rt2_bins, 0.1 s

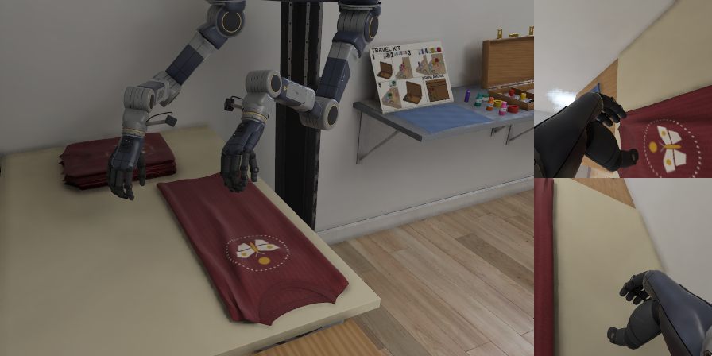R 592 -298 906, -8 0 -100, 100 0 -8, 55, tips 15 12 124, 21 82 125, 4 81 125, -13 81 122, -28 84 109. L 648 24 997, 13 23 -96, -91 42 -3, 54, tips 15 -12 124, 21 -81 125, 4 -82 125, -13 -82 122, -28 -84 109. Base. Camera 1591 337 1505, -86 -23 -45, -26 96 0

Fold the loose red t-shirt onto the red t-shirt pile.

0 128 128 128 128 128 128 110 128 128 128 128 128 128 128 128 128 128 128 128 128 128 128 116 112 123 128 131 127 111 128 128 128 128 128 128 128 128 128 128 128 128 128 128 128 128 128 128
